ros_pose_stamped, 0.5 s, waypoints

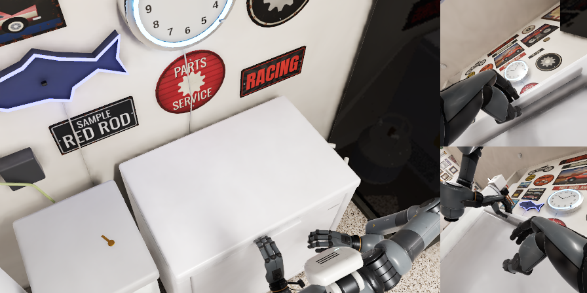R 318 -271 69, 46 66 -59, 34 48 81, 46, tips 16 15 124, 26 78 124, 6 78 124, -15 78 121. L 390 -79 183, 99 -12 -8, -8 -1 -100, 13, tips 16 -29 123, 25 -59 125, 6 -59 126, -14 -59 122. Camera -89 385 1599, 53 -30 -80, -49 -87 0
right_pose: {position: {x: 0.3179, y: -0.2708, z: 0.0693}, orientation: {x: 0.270, y: 0.850, z: 0.431, w: 0.135}}
right_gripper: {position: 0.0464}
right_thumb: {thumb_x: 0.0163, thumb_y: 0.0151, thumb_z: 0.1236}
right_index: {index_x: 0.0264, index_y: 0.0778, index_z: 0.1244}
right_middle: {middle_x: 0.0056, middle_y: 0.0781, middle_z: 0.1245}
right_ring: {ring_x: -0.0154, ring_y: 0.0781, ring_z: 0.1210}
left_pose: {position: {x: 0.3899, y: -0.0785, z: 0.1832}, orientation: {x: -0.493, y: 0.544, z: -0.511, w: 0.446}}
left_gripper: {position: 0.0134}
left_thumb: {thumb_x: 0.0164, thumb_y: -0.0291, thumb_z: 0.1235}
left_index: {index_x: 0.0245, index_y: -0.0587, index_z: 0.1249}
left_middle: {middle_x: 0.0056, middle_y: -0.0592, middle_z: 0.1260}
left_ring: {ring_x: -0.0136, ring_y: -0.0594, ring_z: 0.1224}

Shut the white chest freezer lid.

right_pose: {position: {x: 0.3197, y: -0.2708, z: 0.0687}, orientation: {x: 0.270, y: 0.851, z: 0.431, w: 0.134}}
right_gripper: {position: 0.0468}
right_thumb: {thumb_x: 0.0164, thumb_y: 0.0148, thumb_z: 0.1236}
right_index: {index_x: 0.0262, index_y: 0.0774, index_z: 0.1244}
right_middle: {middle_x: 0.0056, middle_y: 0.0782, middle_z: 0.1244}
right_ring: {ring_x: -0.0153, ring_y: 0.0778, ring_z: 0.1210}
left_pose: {position: {x: 0.3780, y: -0.0745, z: 0.1792}, orientation: {x: -0.498, y: 0.548, z: -0.506, w: 0.443}}
left_gripper: {position: 0.0188}
left_thumb: {thumb_x: 0.0163, thumb_y: -0.0243, thumb_z: 0.1234}
left_index: {index_x: 0.0248, index_y: -0.0617, index_z: 0.1245}
left_middle: {middle_x: 0.0056, middle_y: -0.0621, middle_z: 0.1257}
left_ring: {ring_x: -0.0138, ring_y: -0.0624, ring_z: 0.1219}
